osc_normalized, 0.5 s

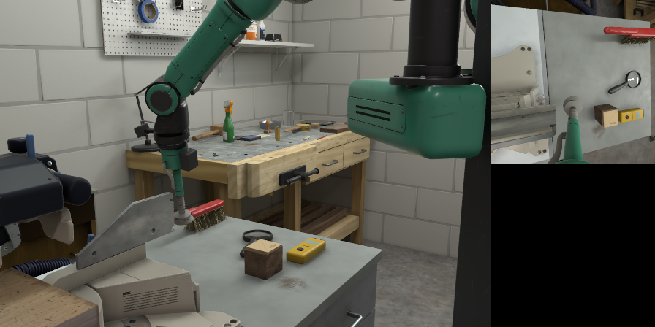R 417 449 952, 22 -9 -97, 70 -68 22, 40. Camera -569 476 1272, 97 -16 -20, -16 -99 -1

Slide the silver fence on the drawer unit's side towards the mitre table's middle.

[-0.065, 0.060, 0.000, 0.000, 0.000, 0.000, -1.00]
